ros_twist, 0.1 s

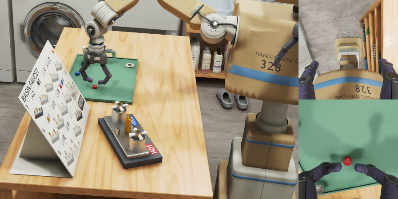R 28 -715 891, 0 0 -100, 18 98 0, 23, tips 0 -21 129, 0 19 129. L 283 -8 1186, 0 0 -100, 0 -100 0, 126, tips 0 75 146, 0 -74 147. Base. Camera 1752 -336 1810, -87 -8 -48, -13 99 8

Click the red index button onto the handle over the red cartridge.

right_twist: {linear: {x: 0.001, y: -0.006, z: -0.053}, angular: {x: 0.00, y: 0.00, z: 0.00}}
right_gripper: {position: 0.016}
right_thumb: {thumb_x: 0.000, thumb_y: 0.070, thumb_z: -0.021}
right_index: {index_x: 0.000, index_y: -0.101, index_z: -0.042}
left_twist: {linear: {x: 0.000, y: 0.000, z: 0.000}, angular: {x: 0.00, y: 0.00, z: 0.00}}
left_gripper: {position: 0.126}
left_thumb: {thumb_x: 0.000, thumb_y: 0.000, thumb_z: 0.000}
left_index: {index_x: 0.000, index_y: 0.000, index_z: 0.000}
cmd_vel: {linear: {x: 0.000, y: 0.000}, angular: {z: 0.00}}
